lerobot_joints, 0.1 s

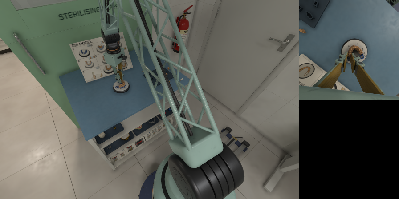R joints 8 47 101 0 32 144, 819 -111 65, 0 0 -100, -47 88 0, 14. Torso joints 156. Base. Camera 43 165 761, 52 -37 -77, -58 -81 0
{"j1.pos": 7.9, "j2.pos": 46.9, "j3.pos": 100.5, "j4.pos": -0.3, "j5.pos": 32.4, "j6.pos": 144.2, "grip.pos": 8, "t1.pos": 156.1, "forward.pos": 0.0, "left.pos": 0.0, "turn_left.pos": 0.0}

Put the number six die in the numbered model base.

{"j1.pos": 8.0, "j2.pos": 47.0, "j3.pos": 100.7, "j4.pos": -0.3, "j5.pos": 32.0, "j6.pos": 144.1, "grip.pos": 5, "t1.pos": 156.0, "forward.pos": 0.0, "left.pos": 0.0, "turn_left.pos": 0.0}
